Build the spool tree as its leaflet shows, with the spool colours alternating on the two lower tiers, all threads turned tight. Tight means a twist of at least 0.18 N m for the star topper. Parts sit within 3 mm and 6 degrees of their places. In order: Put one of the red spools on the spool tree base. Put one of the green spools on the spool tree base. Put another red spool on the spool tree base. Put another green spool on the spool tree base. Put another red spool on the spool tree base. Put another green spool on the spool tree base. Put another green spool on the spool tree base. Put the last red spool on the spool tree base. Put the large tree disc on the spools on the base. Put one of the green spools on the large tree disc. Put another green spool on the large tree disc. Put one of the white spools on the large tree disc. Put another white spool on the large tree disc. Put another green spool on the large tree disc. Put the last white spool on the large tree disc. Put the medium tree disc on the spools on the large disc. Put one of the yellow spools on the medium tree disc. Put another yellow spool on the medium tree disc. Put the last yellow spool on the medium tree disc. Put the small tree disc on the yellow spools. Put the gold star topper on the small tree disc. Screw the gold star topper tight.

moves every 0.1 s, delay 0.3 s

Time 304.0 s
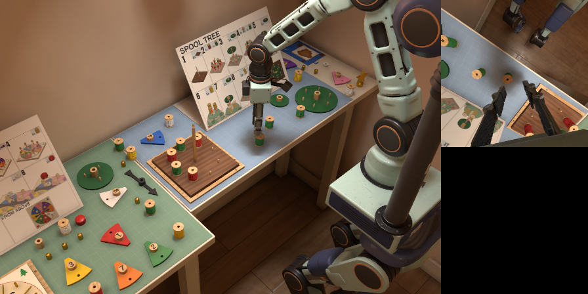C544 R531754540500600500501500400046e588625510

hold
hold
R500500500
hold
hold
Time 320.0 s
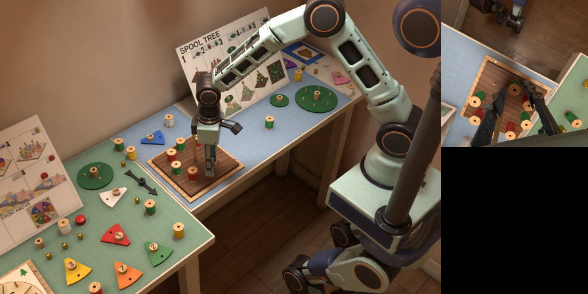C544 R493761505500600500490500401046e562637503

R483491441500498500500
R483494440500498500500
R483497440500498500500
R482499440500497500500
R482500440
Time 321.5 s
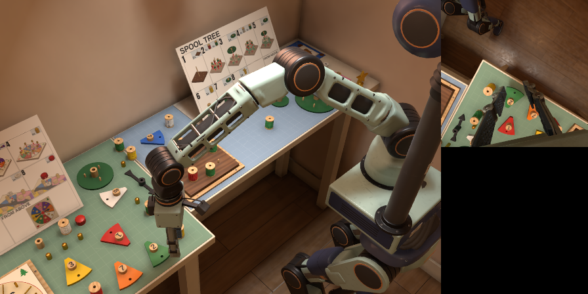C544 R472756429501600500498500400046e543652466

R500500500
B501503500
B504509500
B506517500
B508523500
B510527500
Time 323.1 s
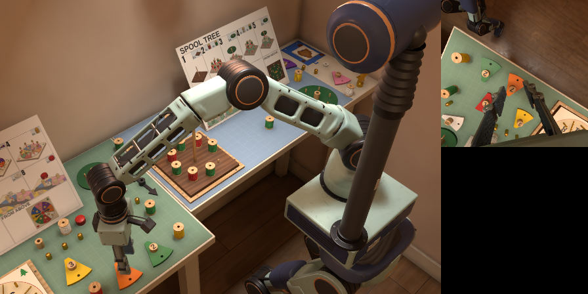C544 R440757417500600500497500400046e511652456

hold
hold
hold
hold
R496495497
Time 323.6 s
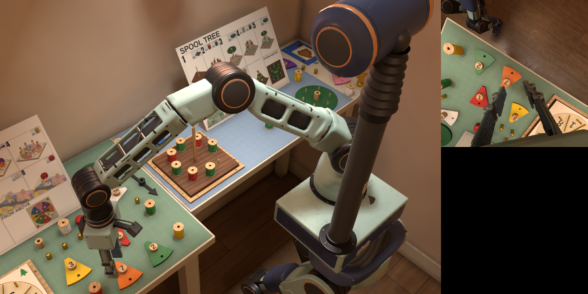C544 R435756415500600500497500400046e506652453

R491490493
R480492483500499500500
R471497476500498500500
R473505478500498500500
R480509484
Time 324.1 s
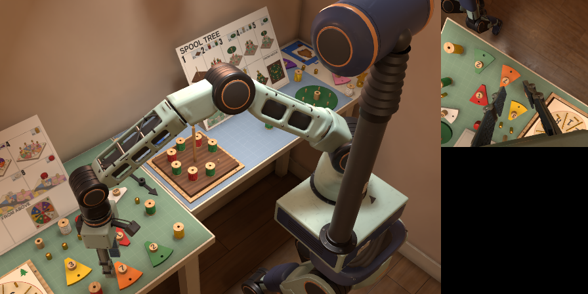C544 R433754414500600500497500400046e505653452

R490508492
R496506497
hold
R500501501
hold
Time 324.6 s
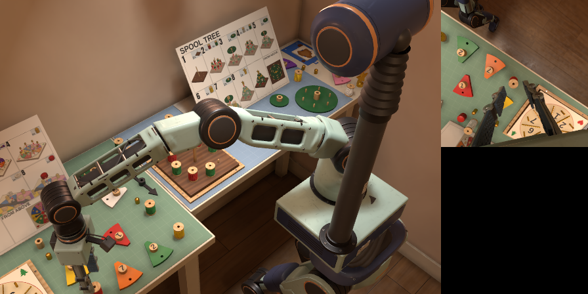C544 R422756404501600500500500400046e498669443

R500500500
hold
hold
R501508501
R501516502501499500500
R501523502
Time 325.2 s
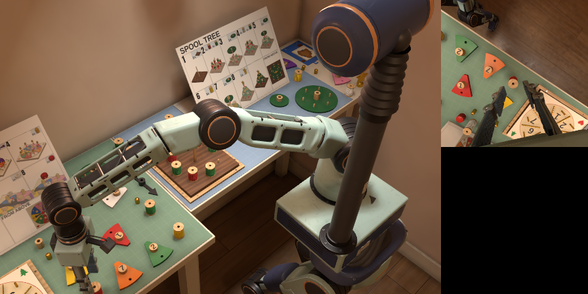C544 R422757404500600500500500400046e498669443

R501524501500500500500
R500519501
R500512501
R500506500
hold
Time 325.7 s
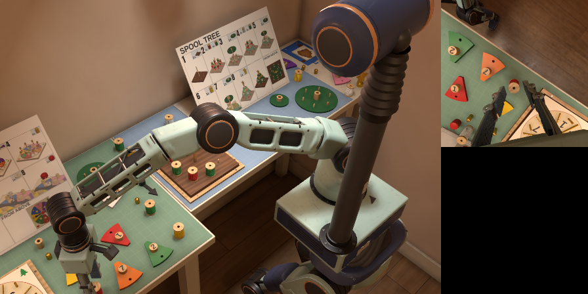C544 R422765405500600500500500400046e497672443

hold
hold
R500499500500500500478
hold
hold
R500498499
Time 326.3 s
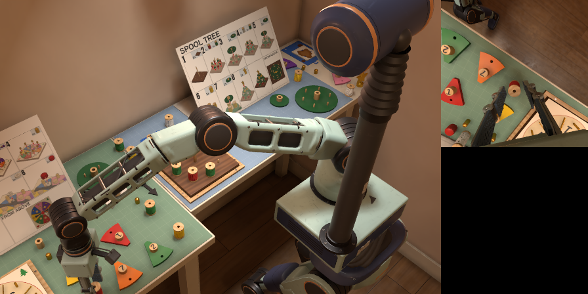C544 R422769405500600500500500400046e497673443

R500492499
R501485501
R504479507500500500493
R510476516
R519474529499500500504
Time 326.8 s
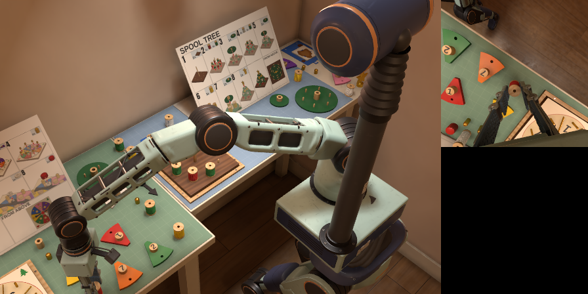C544 R422767405500600500500500400029e497672443

R528473539
R532475546500501499500
R533478548
R534481548500501499500
R534483549500502499500
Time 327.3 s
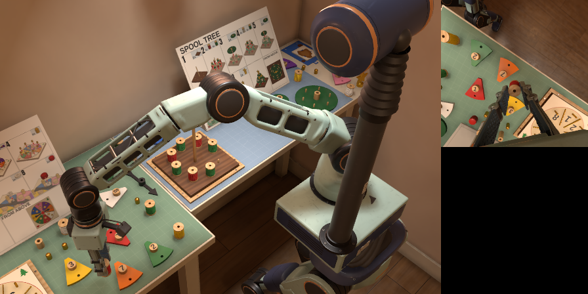C544 R430754417499600499500499400029e504654453

R535485549
R534487550501501498500
R535488551
R535490551500501499500
R535492551500502499500
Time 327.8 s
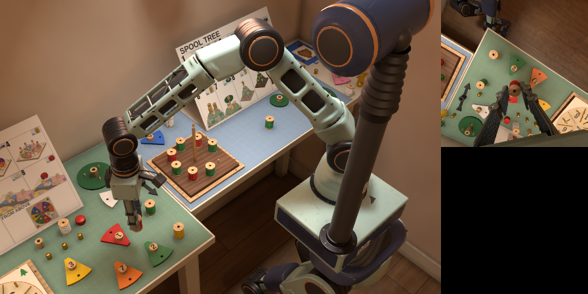C544 R448744443499600499498499400029e522634468

R535493551
R534495550500501499500
R535497550500502499500
R535499551
R535501551
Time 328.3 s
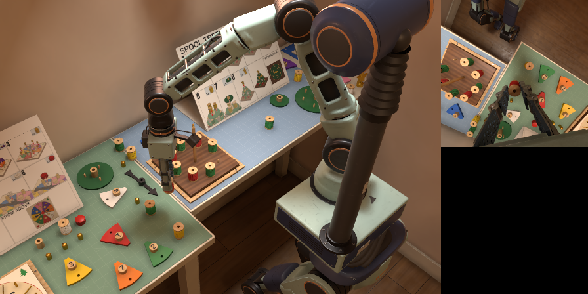C544 R467739471499600500496500400029e542623476

R534503550501501499500
R533506549
R532509546500501500500
R528511539
R519511527
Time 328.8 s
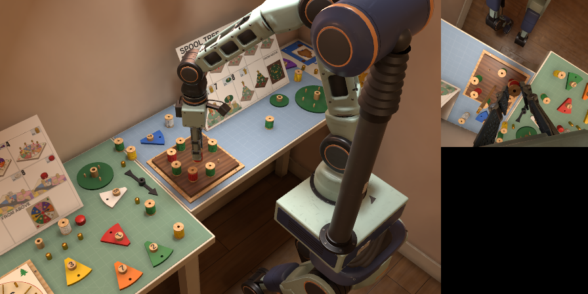C544 R486739499500600499493499400029e555618479

R511511515
R504508506
R500504501
R499502500
R500502500
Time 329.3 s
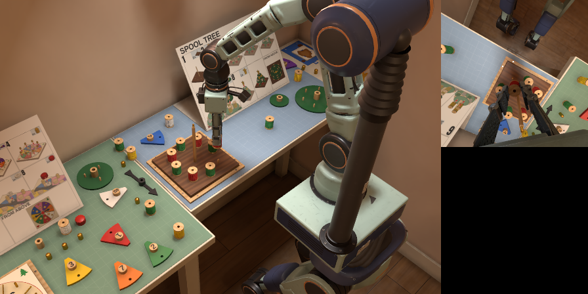C544 R499745517500600499493499400029e557619485

hold
hold
hold
R500507500
R500515500
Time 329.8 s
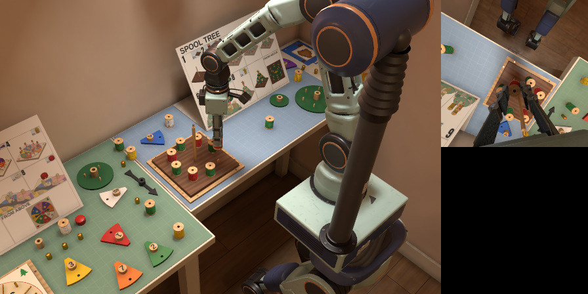C544 R499746518500600500493500400029e557619485

R501525501e490507515
R501530501e487510518
R501526501e488509514
R500518501e491507508
R500513500501500500500e493505506
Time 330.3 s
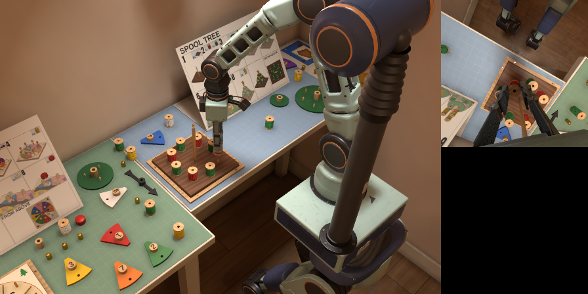C544 R499754518500600499493499400029e554621489

R501512499
R500509500
R500507500
R500504500
hold
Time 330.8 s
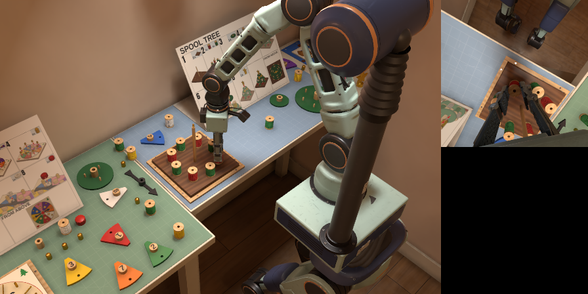C544 R499764518500600500493500400029e548625494

hold
R500500500
hold
hold
hold
R500501500500500500510
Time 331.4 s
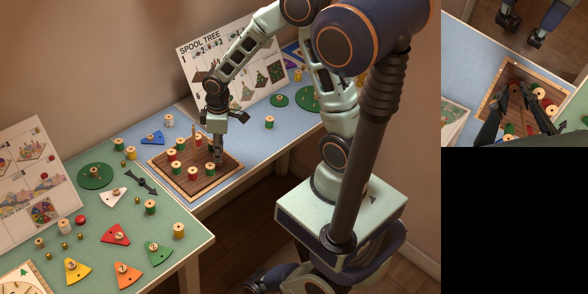C544 R499765518500600500493500400029e548625495

R500502501
hold
R500499500
R501492500
R501485501
R505482504
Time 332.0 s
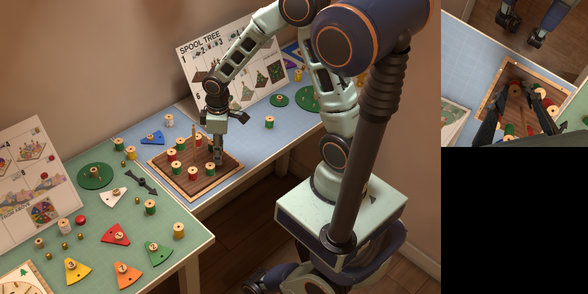C544 R499765518500600500493500400039e547626495

R511482510500501500500
R524485522500502500500
R535488532499503500500
R541492538499504500500
R542494540500504500500
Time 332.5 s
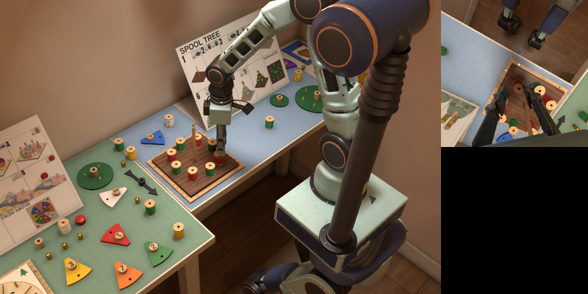C544 R503757522500600501492500400039e553622492

R543496541501505500500
R544497541500506499500
R543498540500506499500
R543499540501506500500
R544500540501507500500
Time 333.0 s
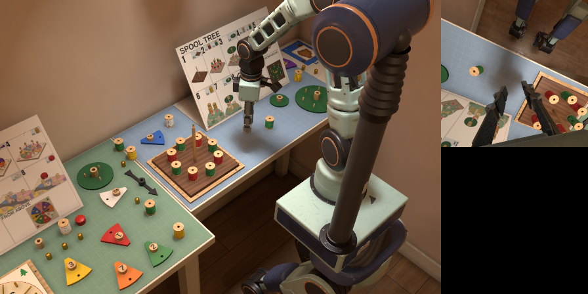C544 R526753543499600500483500401039e564621494

R543500540500507499500
R543500541500507499500
R543501541501507500500
R544501541501506500500
R543502541501506499500
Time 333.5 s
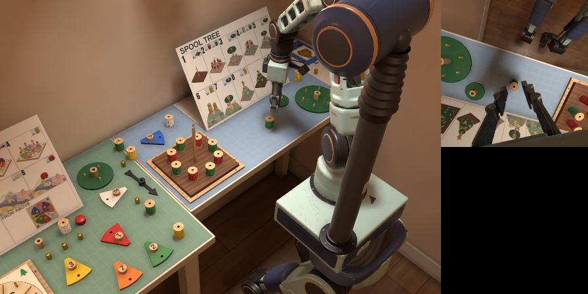C544 R549752565500600499471499404039e571623503

R543503540501506499500
R543504540500505500500
R543505540500504500500
R540507537501503499500
R530509528
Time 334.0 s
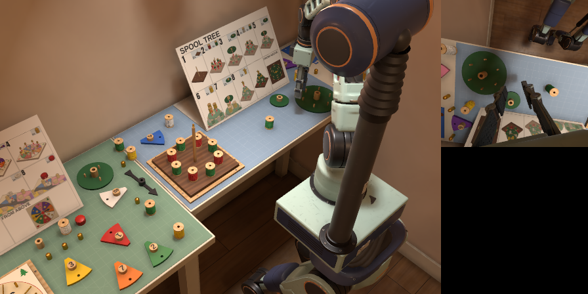C544 R573753588500600500460499408039e578631516

R520510519
R510508510501501500500
R503505503
R500503500
hold
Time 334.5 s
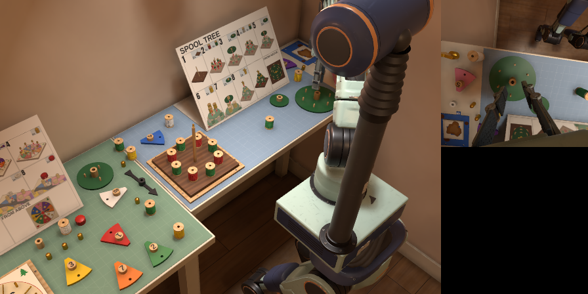C544 R590758603500600499457499410039e586642528

hold
R499500500
hold
hold
R501507500
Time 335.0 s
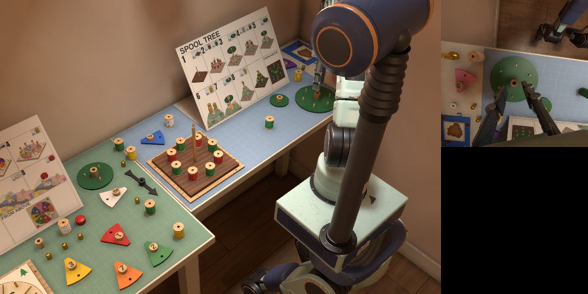C544 R590759604500600500456500410039e586643529

R502514499
R502520499
R501522500
R501519500
R501511500
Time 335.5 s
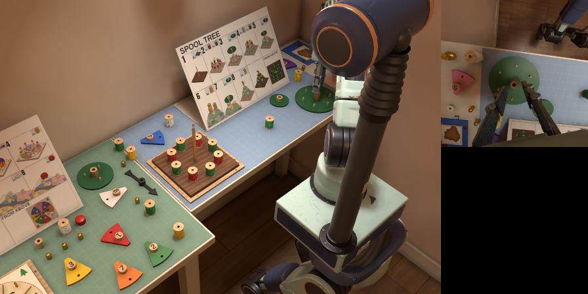C544 R590763603500600500457500410039e587644530

R500504499
hold
R500500500
hold
R500500500500499500475
